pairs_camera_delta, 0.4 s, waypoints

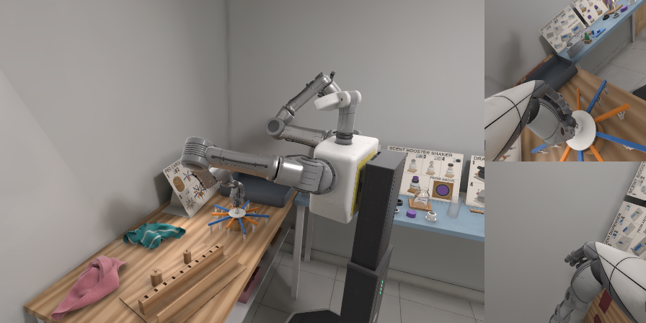R 420 -426 1764, -57 -37 73, 73 19 66, 104, tips 9 -10 133, 25 112 135, 7 113 135, -11 113 131. L -26 208 1543, 1 94 35, -55 29 -78, 21, tips 15 -29 134, 25 -66 136, 6 -67 135, -11 -61 132. Base. Camera 893, 0 -93 -36

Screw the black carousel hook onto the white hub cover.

R: position x=-1 y=+0 z=-2 rotation rx=+0.1 ry=+0.0 rz=-0.1 thumb thumb_x=+0 thumb_y=+0 thumb_z=+0 index index_x=+0 index_y=+0 index_z=+0 | L: position x=+0 y=+6 z=+4 rotation rx=+0.9 ry=-0.4 rz=+0.0 grip=-15 thumb thumb_x=+1 thumb_y=-19 thumb_z=-6 index index_x=-2 index_y=+13 index_z=-5 middle middle_x=+0 middle_y=+7 middle_z=-3 ring ring_x=+0 ring_y=-1 ring_z=+0 | base forward=+0 left=+0 turn_left=+0.0
